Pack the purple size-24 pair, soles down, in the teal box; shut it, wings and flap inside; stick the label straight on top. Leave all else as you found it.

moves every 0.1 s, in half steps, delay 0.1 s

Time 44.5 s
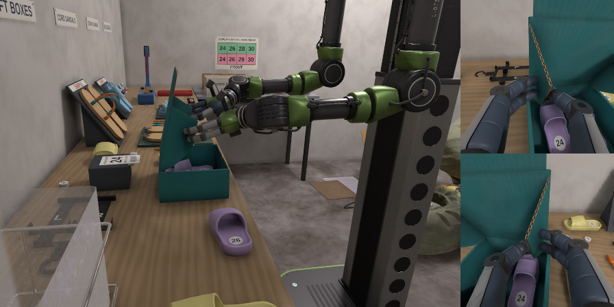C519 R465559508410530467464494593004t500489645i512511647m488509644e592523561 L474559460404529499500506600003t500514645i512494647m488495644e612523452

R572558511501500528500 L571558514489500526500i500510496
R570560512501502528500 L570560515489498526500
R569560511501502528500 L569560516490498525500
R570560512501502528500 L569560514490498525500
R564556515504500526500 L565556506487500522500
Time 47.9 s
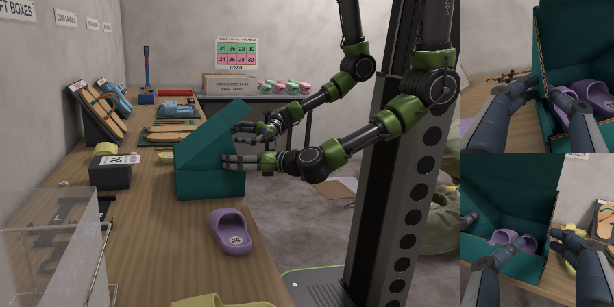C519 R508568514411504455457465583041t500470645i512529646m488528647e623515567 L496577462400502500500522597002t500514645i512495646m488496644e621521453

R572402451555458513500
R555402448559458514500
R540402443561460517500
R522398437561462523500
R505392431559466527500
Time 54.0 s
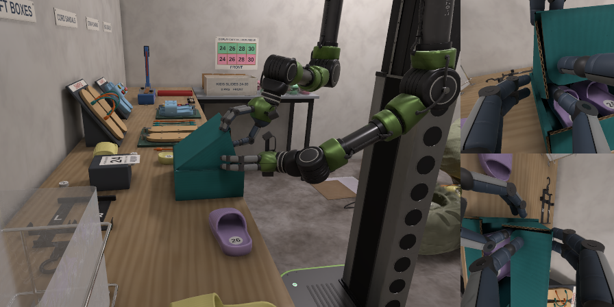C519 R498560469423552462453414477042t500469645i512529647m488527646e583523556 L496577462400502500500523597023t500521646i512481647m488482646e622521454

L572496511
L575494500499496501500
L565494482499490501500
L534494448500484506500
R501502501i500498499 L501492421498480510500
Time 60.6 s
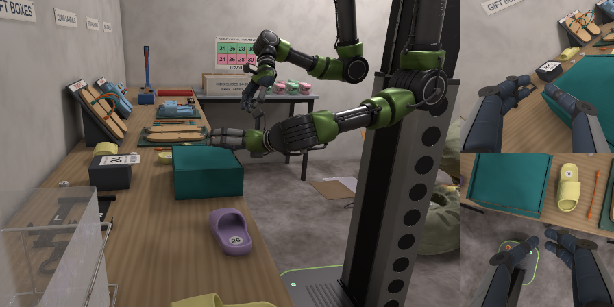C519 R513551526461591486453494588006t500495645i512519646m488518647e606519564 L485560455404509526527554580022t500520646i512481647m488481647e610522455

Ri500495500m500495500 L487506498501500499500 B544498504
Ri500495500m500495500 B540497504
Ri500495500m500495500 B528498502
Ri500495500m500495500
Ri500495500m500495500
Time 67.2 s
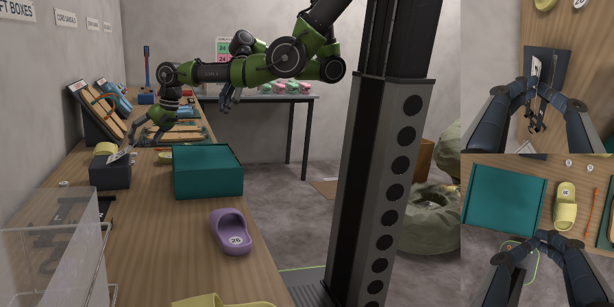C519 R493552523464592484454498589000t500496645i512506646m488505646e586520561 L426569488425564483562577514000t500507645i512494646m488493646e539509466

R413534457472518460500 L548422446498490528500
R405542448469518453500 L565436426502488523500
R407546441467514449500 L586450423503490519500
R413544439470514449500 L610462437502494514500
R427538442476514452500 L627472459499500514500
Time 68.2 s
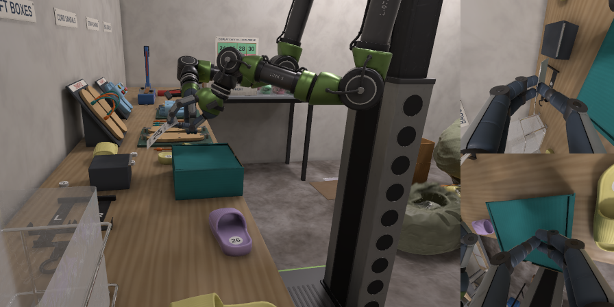C519 R466566505508591459482542589000t500496645i512506646m488505646e544520555 L462552475412543479541590513000t500507645i512494646m488493646e584523450

L580520541492504510500
L583530554495506510500
L583534563497506511500
L579536564498506510500
L561528553
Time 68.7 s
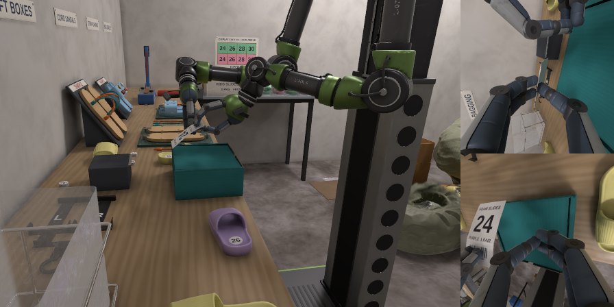C519 R466566505508591458483542589000t500496645i512506646m488505646e544520555 L478557485409536480536593507000t500507645i512494646m488493646e593522443

L538518533500504503500
hold
hold
hold
hold
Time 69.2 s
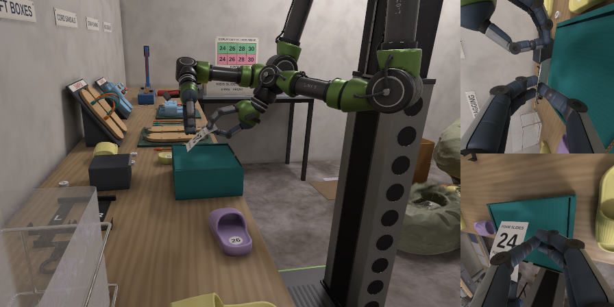C519 R466566505508591458483542589000t500496645i512506646m488505646e544520555 L484560490408534482534594506000t500507645i512494646m488493646e594522441

hold
hold
L501498499
L503498497
hold
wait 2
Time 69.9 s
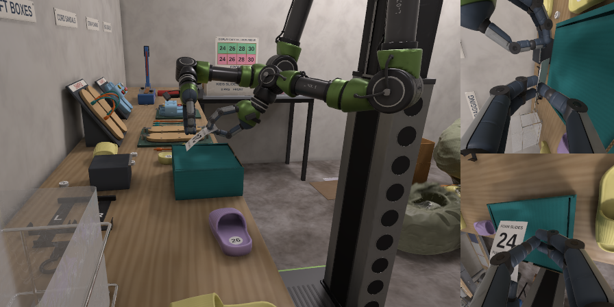C519 R466566505508591458483542589000t500496645i512506646m488505646e544520555 L484560490408535482534594506000t500507645i512494646m488493646e594522441

hold
L501506501501500510500
L500514503503502519500
L500522503503502527500
L500524503504502529500t500495498i500506498m500507497
L501528501503502527500
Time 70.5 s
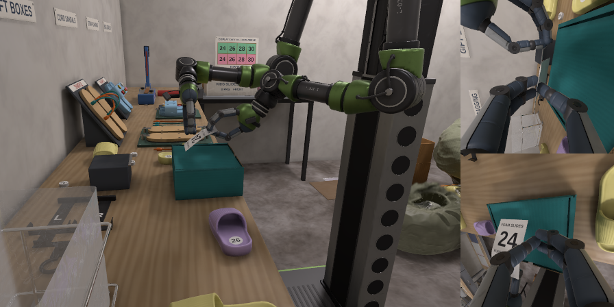C519 R466566505508591458483542589000t500496645i512506646m488505646e544520555 L484562490405526483525597507000t500507645i512494646m488493646e595522439

L501530501503502519500
L508534503503502503500
L512534505505502488500
L517534504506502476500
L520534504506500468500
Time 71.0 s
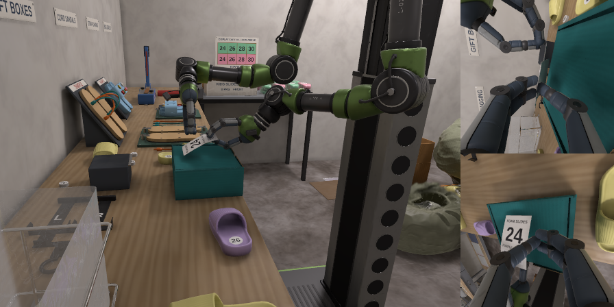C519 R466566505508591458483542589000t500496645i512506646m488505646e544520555 L485569491403521484520598509000t500507645i512494647m488494646e595522439

L517528501508500461500
L511522501508500458500
R505502493 L506518500510500454500
R508504485 L501516501510500454500
R516510464 L499512501510500454500
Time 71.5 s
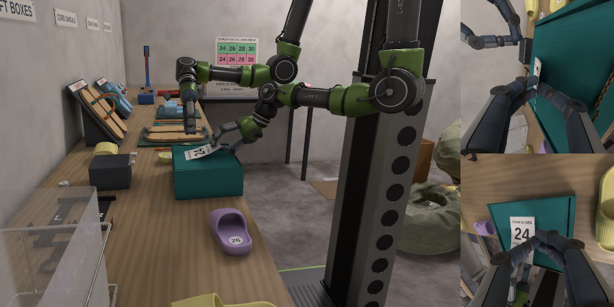C519 R466566504508591458483542589000t500496645i512506646m488505646e544520555 L487575491414549486548587515000t500507645i512494647m488494646e593522442

R524516443 L497510500510500454500
R530520425 L494506500509500459500
R531522421 L496504498509500465500
R528526429 L497502500506500476500
R524530446
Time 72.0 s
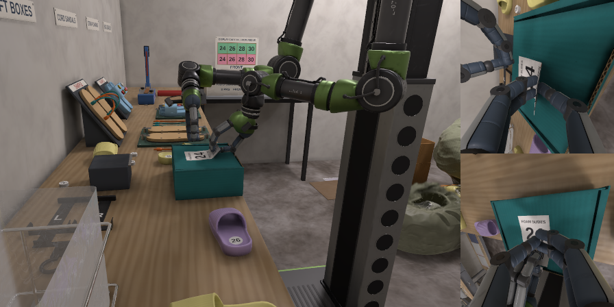C519 R470570492509591459483542589000t500496645i512506646m488505646e546521552 L487577491429570490568571519000t500507645i512494647m488494646e587523448

R516536467
R511538485
R506540495
R504538499
R504528499
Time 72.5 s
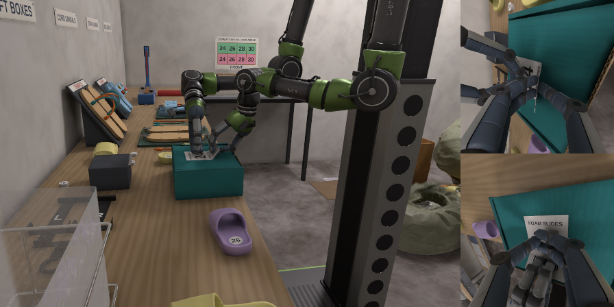C519 R473577487509591458483542589000t500496645i512506646m488505646e547521552 L486577491432573490570568520000t500507645i512494647m488494646e586523449

hold
hold
hold
L499496499t500496499i500505498m500504498
R504508499t500503499 L496496498t500499499i500502499m500501499
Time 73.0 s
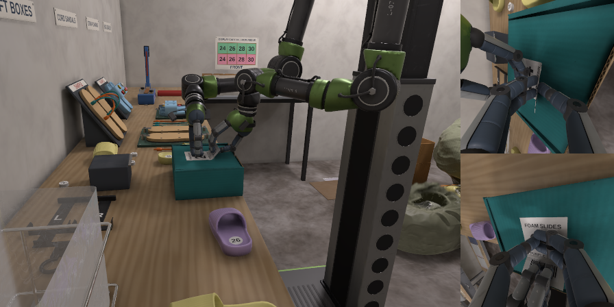C519 R473579487508590458483543589000t500495645i512503645m488503645e546521552 L486577491432573490570568520000t500507645i512494647m488494646e586523449

L496494498t500501500i500499500m500499500
L493494498t500502500i500498500m500498500
L493494498t500504500i500496500m500496500
L496494498t500505500i500495500m500495500
L501488499t500511500i500489500m500491500
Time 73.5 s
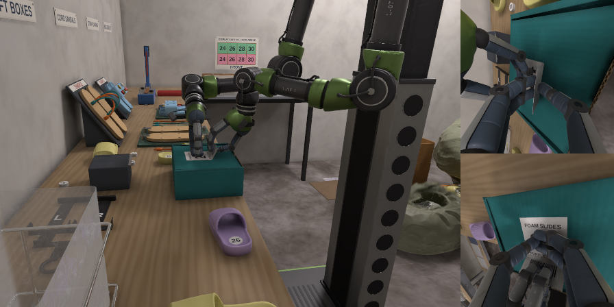C519 R473579487508591458483543589000t500495645i512503645m488503645e546521552 L485576491432573490570568520002t500510645i512492647m488491646e585523449

L508482500t500512501i500491500
L510484502t500511501m500494501
L510488502t500506500
Ri500502501 L510490502t500502499
Rt500503499i500503501 Lt500499499m500499500
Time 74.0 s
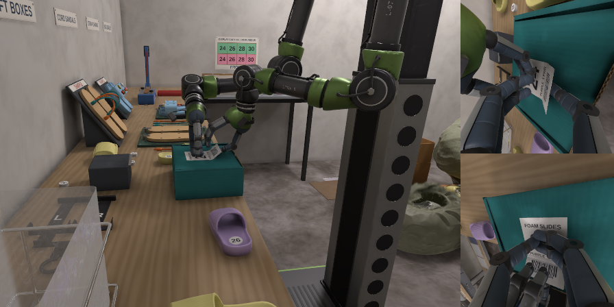C519 R473579487508590458483543589000t500495645i512503645m488503645e547521552 L485575491432572490570569520027t500526646i512482647m488483647e585523449

Rm500501501 Lt500497499
L507494502t500496499
Rt500502499 L507494502t500495498
Lt500495498
L507494502t500494498
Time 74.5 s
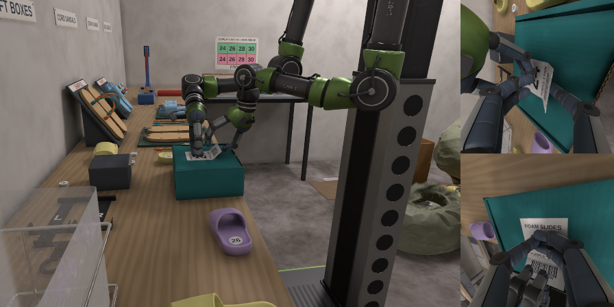C519 R473579487508590458483543589000t500495645i512503644m488503645e547521552 L486574491432572490570569520025t500524646i512482647m488482647e586523449

L507492502t500494498
hold
Lt500494499
L506494500
L506494500t500494499
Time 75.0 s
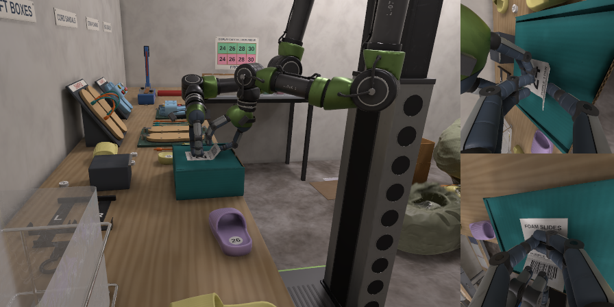C519 R473579487508590458483543589000t500495645i512503644m488503645e547521552 L486574491432572490570569520022t500521646i512482647m488482647e586523449

Lt500495498
hold
hold
L506494500
hold
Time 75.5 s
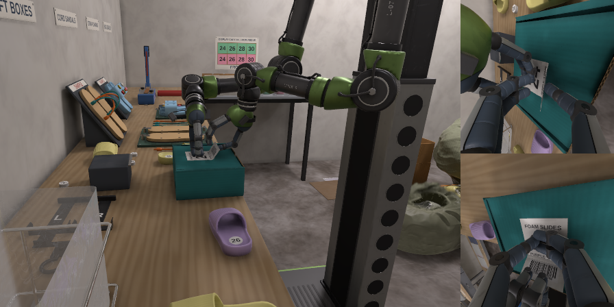C519 R473579487508590458483543589000t500495645i512503644m488502645e547521552 L486573491432572490570569520020t500519645i512482647m488482647e586523449

L506494500
L506494500
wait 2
Lt500497499
Rm500502501
Lt500498499
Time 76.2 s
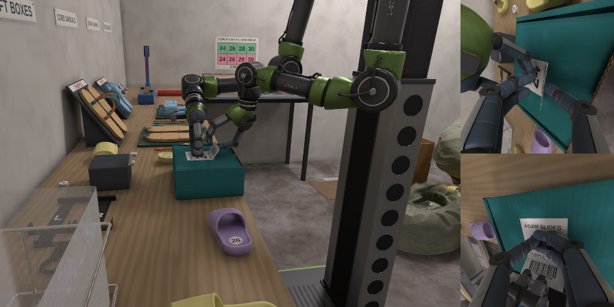C519 R473579487508590458483543589000t500495645i512503644m488503645e547521552 L487572491432573490570569520018t500517644i512482647m488482647e586523448

Lt500501501
Lt500502501
Lt500502501
hold
hold
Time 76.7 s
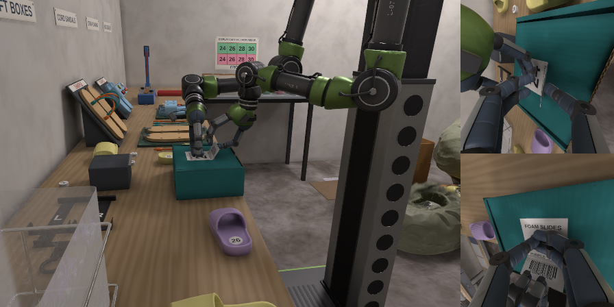C519 R473579487508590458483543589000t500495645i512503644m488503645e546521552 L487572491432573490570568520020t500519645i512482647m488482647e586523448

Rt500502499
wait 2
L515482502
R503506500 L532468506500502500500t500504500i500496500m500496500
L563468508503506500500t500510500i500490500m500490500
R506506500 L589476509504510499500
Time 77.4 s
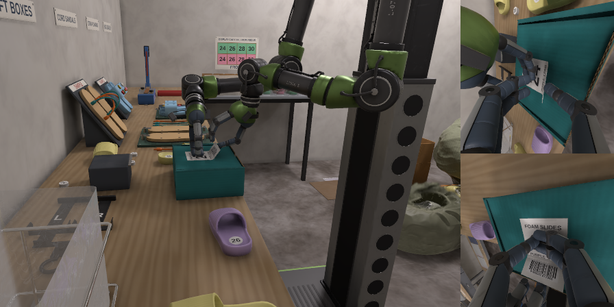C519 R473579487508590458483543589000t500495645i512503644m488503645e546521552 L491569492432573491570568519027t500522645i512479647m488479647e589523447

R510506502 L603480504508512500500t500507500
R515506502 L605476500510512502500
R524506506 L590468492508510503500
R532506506 L569460484508506506500
R536506508 L537444469508500506500
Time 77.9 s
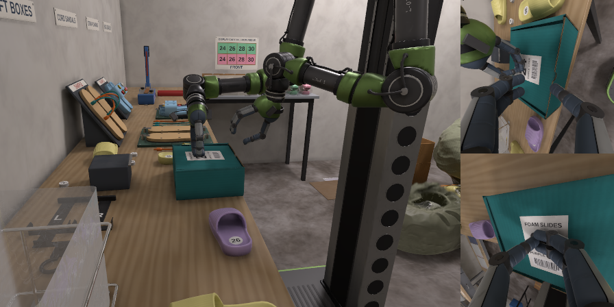C519 R476579487508590458483543589000t500495645i512503644m488503645e549521552 L510563491430572500570569518040t500529646i512472647m488472647e602520435

R539506508 L505432455508494509500
R539506508i500502501 L468428440501488504500
R538506509 L439438432494486500500
R538506509 L424456434488488495500
R538506509 L427474439484492491500
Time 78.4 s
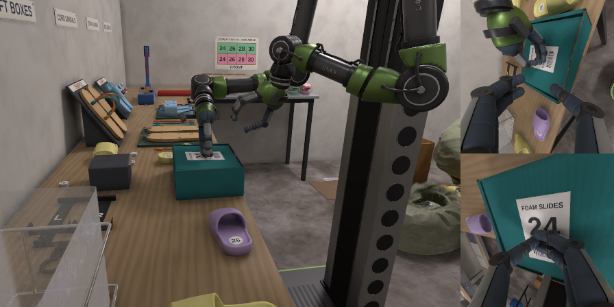C519 R482579489508591458483543589000t500495645i512503645m488503645e555522554 L502551479430571495569569522040t500529646i512472647m488472647e604520438

R536504508 L450488459
R535504509 L474494477490496495500
R531504507 L492498491496498498500
R527504506 L500498497
Ri500501501
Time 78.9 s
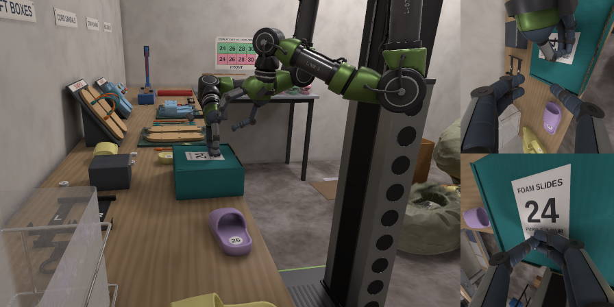C519 R488579490508591458483543589000t500495645i512503645m488503645e561523556 L497550475432573490570568520040t500529646i512472647m488472647e598522443

hold
R507504502
Rm500501500
hold
hold
